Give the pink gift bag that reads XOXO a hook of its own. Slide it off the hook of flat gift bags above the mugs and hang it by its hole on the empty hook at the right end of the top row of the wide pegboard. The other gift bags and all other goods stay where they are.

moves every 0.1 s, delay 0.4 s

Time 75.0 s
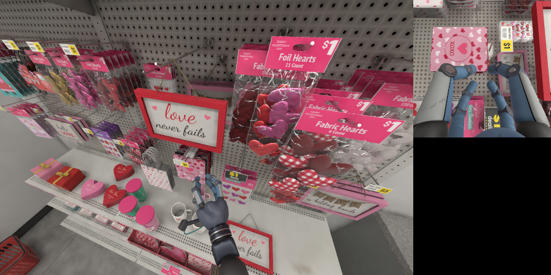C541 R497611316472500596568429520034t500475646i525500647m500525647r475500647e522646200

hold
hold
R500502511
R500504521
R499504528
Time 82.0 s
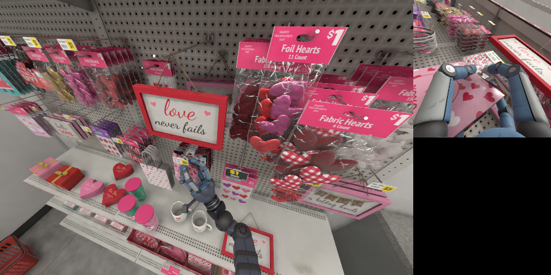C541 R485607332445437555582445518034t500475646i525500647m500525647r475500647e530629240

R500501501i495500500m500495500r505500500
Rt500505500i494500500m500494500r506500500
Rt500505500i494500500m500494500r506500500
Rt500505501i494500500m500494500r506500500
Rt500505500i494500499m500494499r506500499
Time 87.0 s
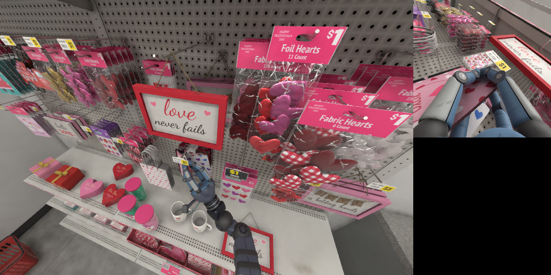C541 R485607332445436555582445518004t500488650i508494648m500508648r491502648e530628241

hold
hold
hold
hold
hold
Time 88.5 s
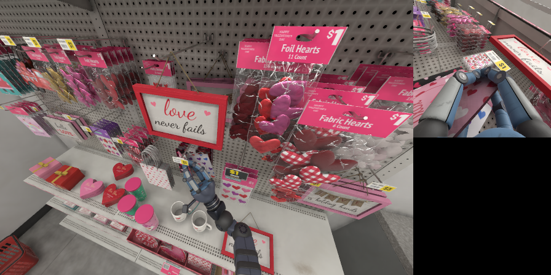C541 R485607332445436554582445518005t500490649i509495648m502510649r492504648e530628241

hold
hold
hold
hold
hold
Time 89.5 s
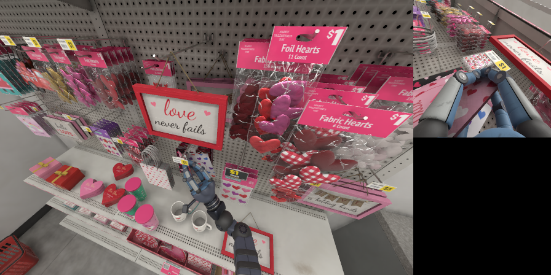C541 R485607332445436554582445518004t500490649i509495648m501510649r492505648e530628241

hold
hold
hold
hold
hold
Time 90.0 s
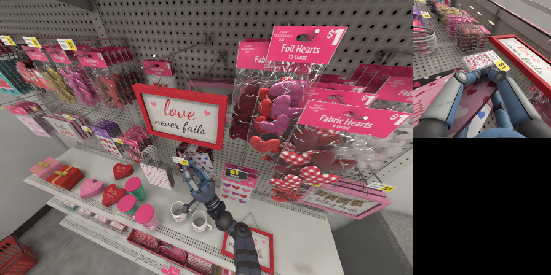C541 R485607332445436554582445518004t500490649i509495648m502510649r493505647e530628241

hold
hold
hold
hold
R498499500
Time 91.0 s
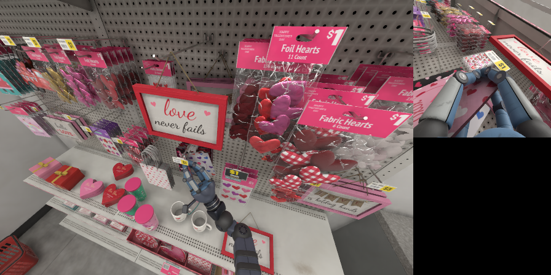C541 R485607331445437555582445518004t500490649i509495648m502510649r493505647e530629240

R496497491
R496497492
R496498491
R496498490
R495500486
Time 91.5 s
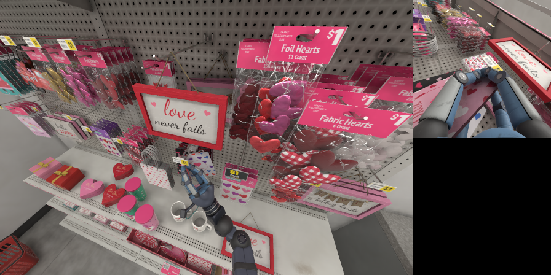C541 R484606327445437555582445518004t500490649i509495648m501510649r492505648e529634233

R495502482
R492503474
R489502467
R488502466
R490501470
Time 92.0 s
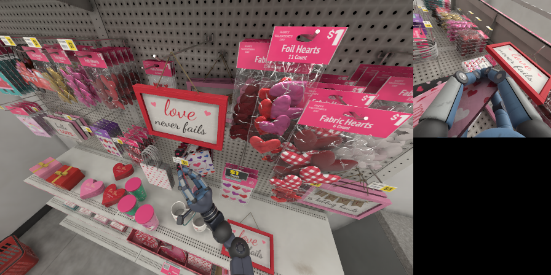C541 R482606322445437555582445518004t500490649i509495648m501510649r492505648e528638227

R495500482
hold
hold
hold
hold
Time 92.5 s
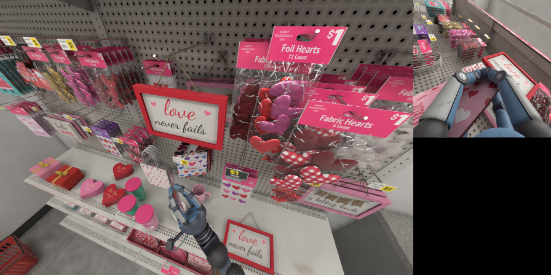C541 R476607306445437555582445519004t500490649i508495647m503510649r493506647e525645210

hold
Ri477505487
hold
hold
hold
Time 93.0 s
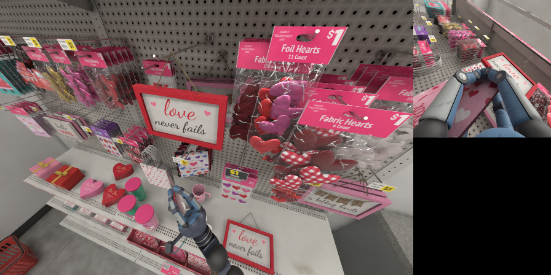C541 R476607305445437555582445518005t500490649i508495647m503511649r493506647e525645209

hold
hold
hold
hold
hold
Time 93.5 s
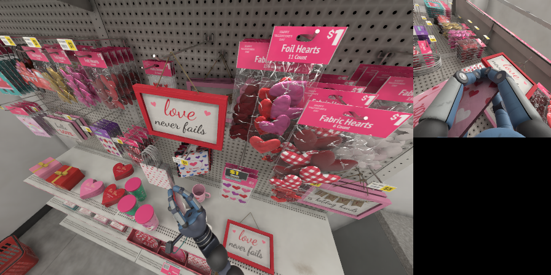C541 R477607305445437555582445518004t500490648i509495648m503510649r493506647e525645209

hold
hold
hold
hold
hold
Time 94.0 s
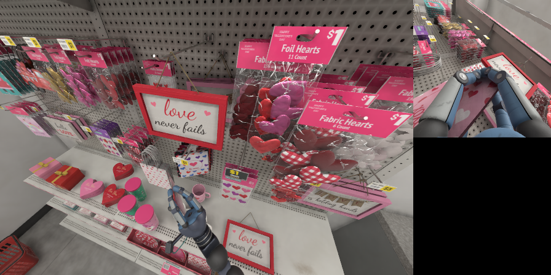C541 R477607305445437555582445518004t500491648i509495648m503510649r493506647e525645209

hold
hold
hold
Ri475505485
hold
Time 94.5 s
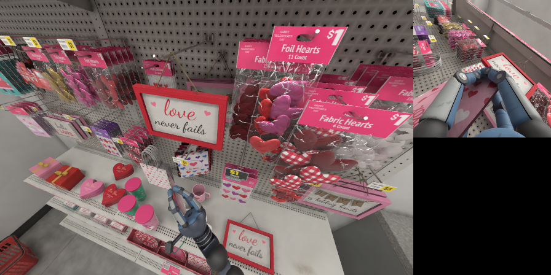C541 R477607305445437555582445518004t500491648i509495648m503510649r493506647e525645209

hold
hold
hold
hold
hold
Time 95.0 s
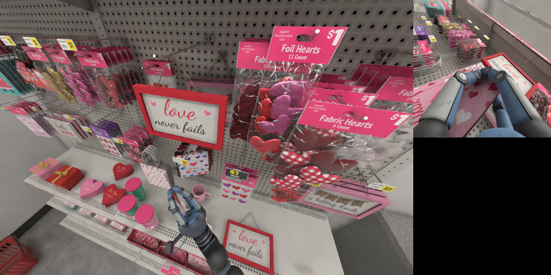C541 R476607305445437555582445518004t500491648i509495648m503510649r493506647e525645209

hold
hold
hold
hold
hold
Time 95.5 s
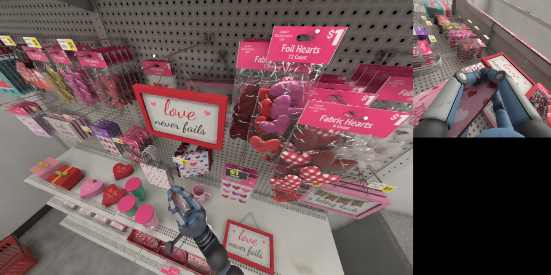C541 R477607305445437555582445518003t500491648i509495648m504510649r494506647e525645209

hold
hold
hold
hold
hold
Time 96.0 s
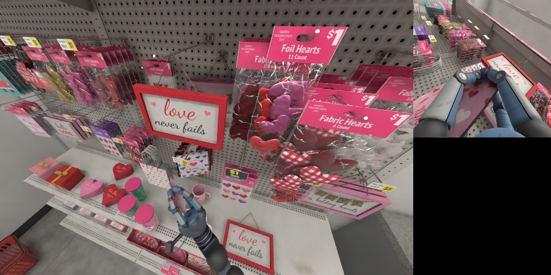C541 R477607305445437555582445518003t500491648i509494648m505510649r494506647e525645209

hold
hold
hold
hold
hold
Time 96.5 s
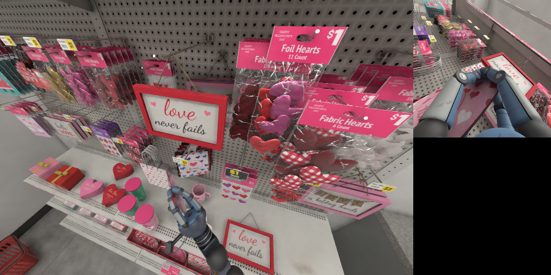C541 R477607305445437555582445518003t500491648i509493648m507509648r497507646e525645209

hold
Rr516493490
hold
hold
hold
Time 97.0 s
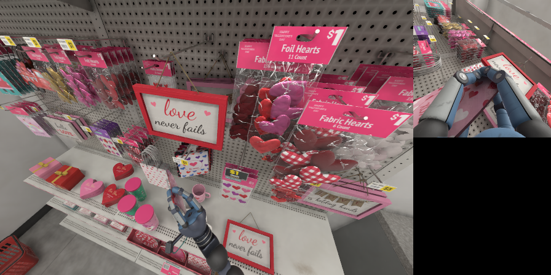C541 R477607305445437555582445518002t500491648i510493649m508509648r498507645e525645209

hold
hold
hold
hold
hold
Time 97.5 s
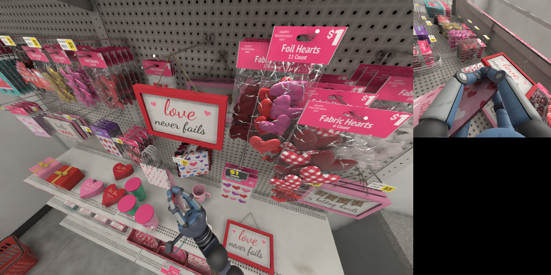C541 R477607305445437555582445518002t500491648i510494649m506510648r497507645e525645209

hold
hold
hold
hold
hold
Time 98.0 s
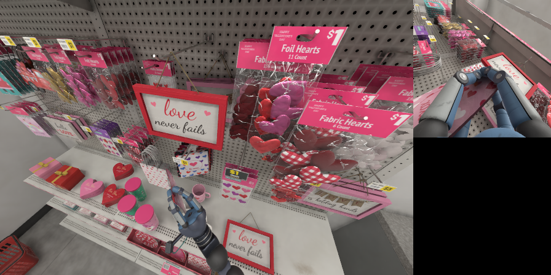C541 R477607305445437555582445518003t500491648i510494649m506510649r497507645e525645209

hold
hold
hold
hold
hold
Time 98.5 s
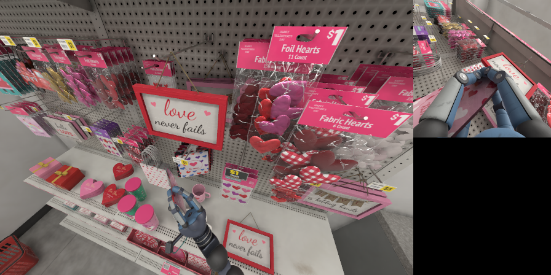C541 R477607305445437555582445518002t500492648i510494649m505510649r496507646e525645209

hold
hold
hold
hold
hold
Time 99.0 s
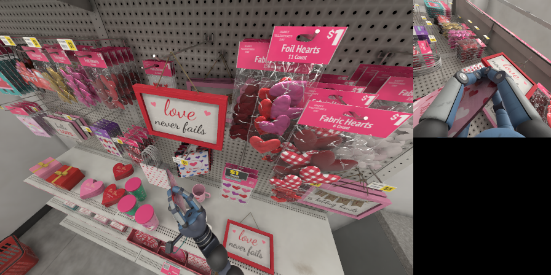C541 R477607305445437555582445518002t500492648i510494649m505510649r496507646e525645209

hold
hold
R502504505500504502500
R504508510499509505500
R506511514499513507500
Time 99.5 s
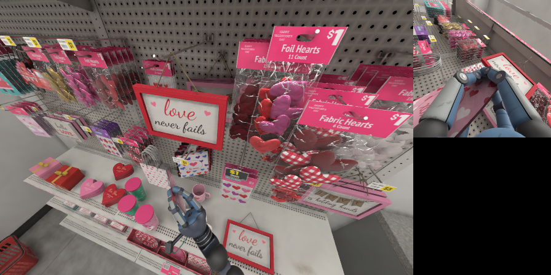C541 R477607305445437555582445518002t500491648i510494649m506510649r496507645e525645209

R507513516499515507500
R507511518499512506500
R506507519500508504500
R505503519500504502500
R503501517
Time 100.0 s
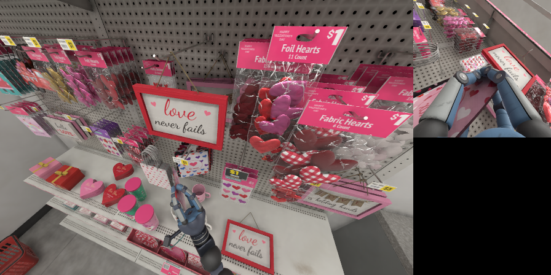C541 R479610310458434562587452507002t500491648i510494649m506509648r497506645e523645208

R503500514
R503499511
R502500509
R502500508
R502500507
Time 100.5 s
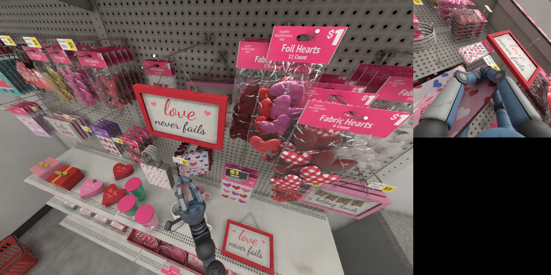C541 R482613320468432566590456498002t500491648i510493649m507508648r497506645e520643215

R501500506
R501500503
hold
R500500500
hold
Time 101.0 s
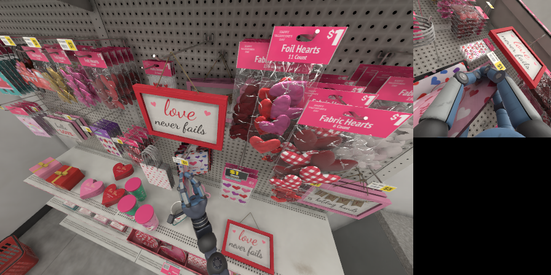C541 R483613324468432566590456498002t500491649i510493649m508508648r498506644e520641220

hold
hold
hold
hold
R497498498497501499500
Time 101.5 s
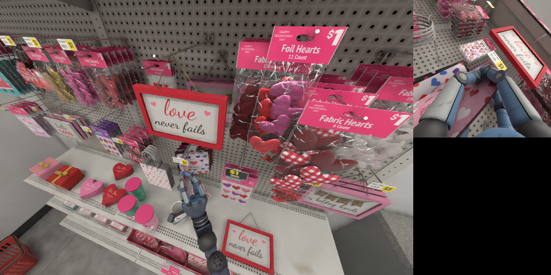C541 R483613325468432566590456498002t500490649i510492649m508508647r499506644e520640221

R494496495494501499500
R491497495494501499500
R490498498495501499500
R492499502
R496500505
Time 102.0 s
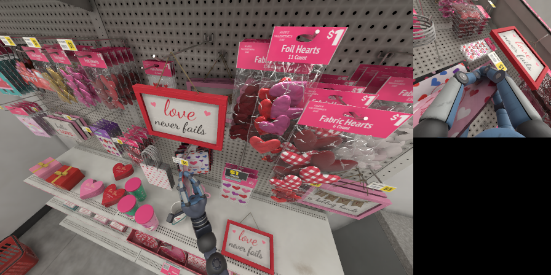C541 R482612325468434568589455499002t500490649i510492649m509508647r499506644e520641220

R500500508
R501500509
R502500509
R502500508
R502500507r513494492
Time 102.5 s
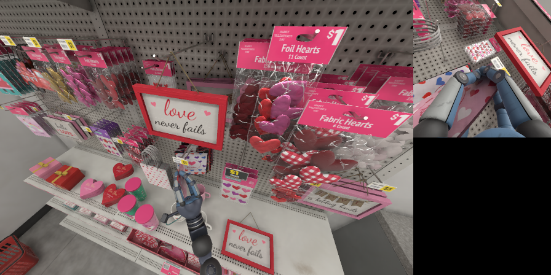C541 R479612325468439572589454500002t500490649i510492649m509508647r500506643e518642216

R502501506
hold
hold
hold
hold
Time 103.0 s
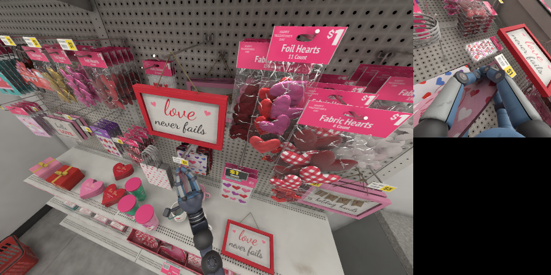C541 R480612329468439572589454500002t500490649i510492649m510508647r500506643e518640220

hold
R499499493
R499499484500499501500
R498498476500494501500
R498495473501489502500
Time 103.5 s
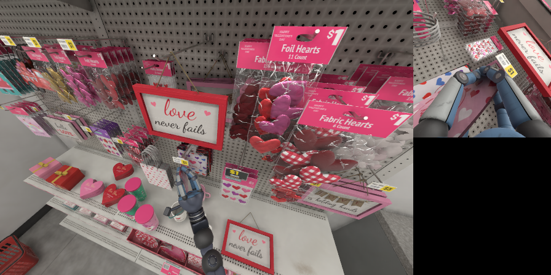C541 R480612330468439572589454500002t500490649i510492649m510508647r500506643e518640221

R498493472502485503500
R498492472503483503500
R498491472503482504500
R497491473503483504500
R497493477503485503500
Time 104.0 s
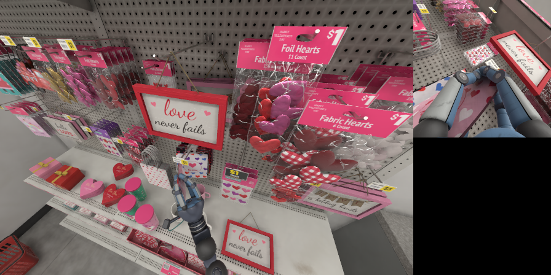C541 R479610319462438568589456510002t500491648i510492649m510508647r500507643e520643214

R498495483502488502500
R500497491
R500499497501498500500
hold
hold
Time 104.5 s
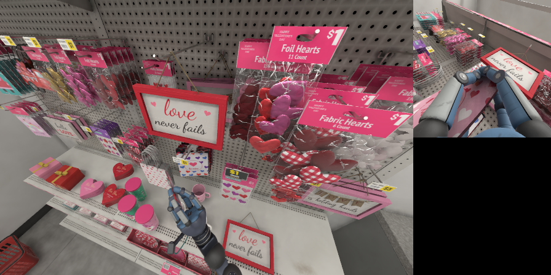C541 R477606305448432552585461535002t500491649i510492649m510508647r500507644e525644210

hold
hold
hold
hold
hold
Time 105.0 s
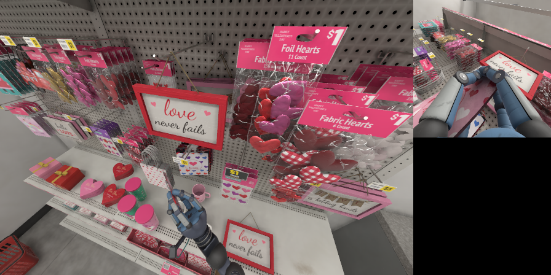C541 R477606303446431549584461537001t500491648i510491649m510508647r500506644e525644211

hold
hold
hold
hold
hold
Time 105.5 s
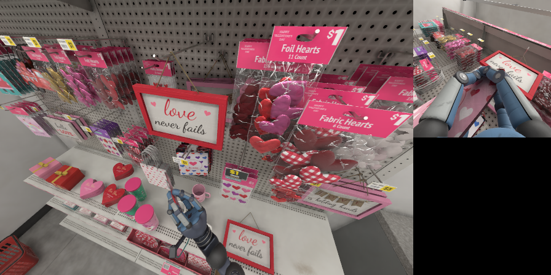C541 R477606303446431549584461537001t500491648i509491649m511508647r501506643e525644211

hold
hold
hold
hold
hold
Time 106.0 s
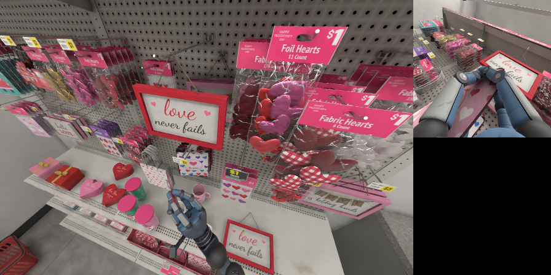C541 R477606303446431549584461537001t500491648i509491649m512508647r502506643e525644211

hold
hold
B497497500
B491492500
B485486500
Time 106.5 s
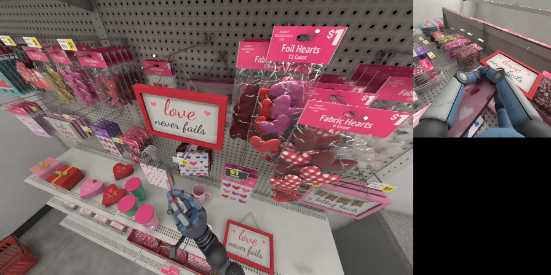C541 R477606303446431549584461537000t500491648i510491649m512508647r502506642e525644211

B480481500
B476476500
B471471500
B466467500
B462463500
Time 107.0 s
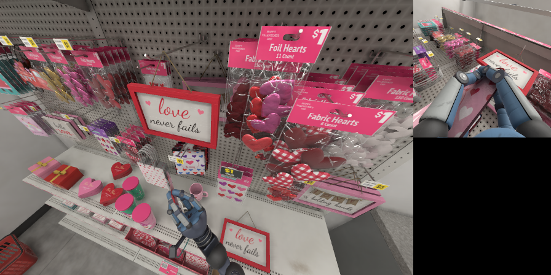C542 R477606301446431549584461537000t500491648i510490649m512508647r502505642e525644209

B459460500
B456457500
B454454500
B452452500
B450451499
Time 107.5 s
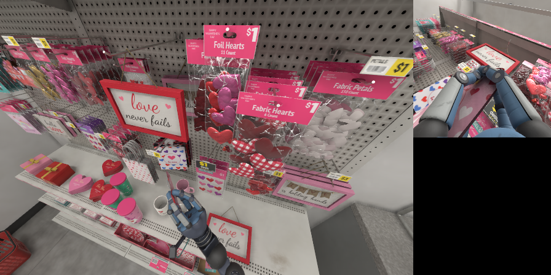C542 R479607302447431550585461537000t500491648i510490649m512507647r502505642e524645210

B449450499
B449450500
B449450500
B450451500
B451452500
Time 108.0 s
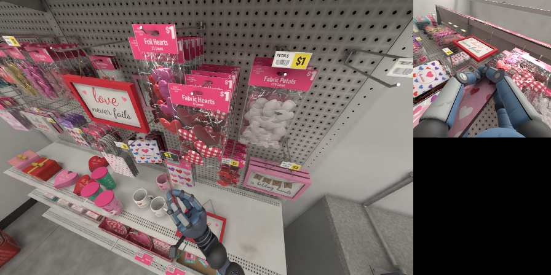C541 R478609300447431549584461537000t500491648i510490649m512507647r502505642e523648209

B453454500
B456456500
B459459500
B462463500
B466467500
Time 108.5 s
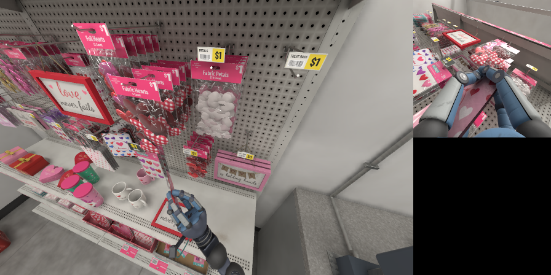C541 R477603302447431550585461536000t500491648i510490649m512507646r503505642e520642210

B471472500
B476476500
B480481500
B485486500
B491491500
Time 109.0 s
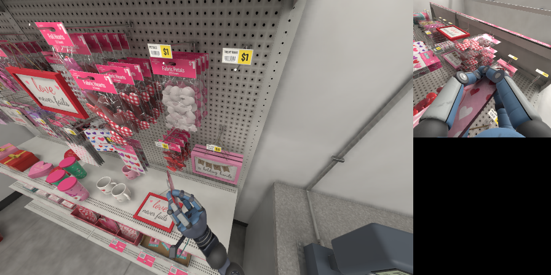C542 R476607299446431549584461537000t500491648i510490649m512507646r503505641e522645207

B496496500
hold
hold
hold
hold
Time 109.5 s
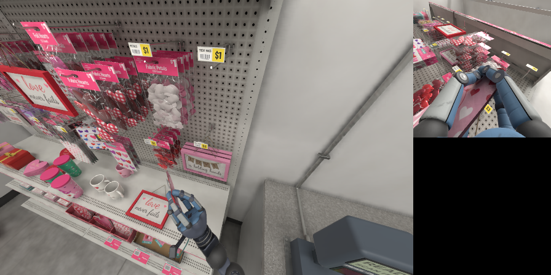C542 R474606302446431549584461538000t500491648i510490649m512507646r503505641e523644210

hold
hold
hold
hold
hold
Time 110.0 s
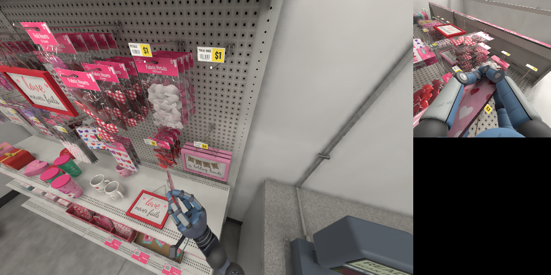C542 R473606302446431549584461538000t500491648i510490649m512507646r503505641e523644210

hold
hold
hold
hold
hold
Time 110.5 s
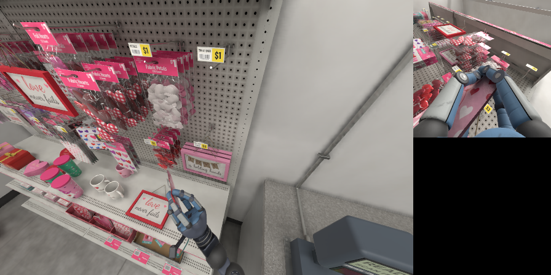C542 R473606302446431549584461538000t500492648i510490649m511508647r502505642e523644210

hold
hold
hold
hold
hold
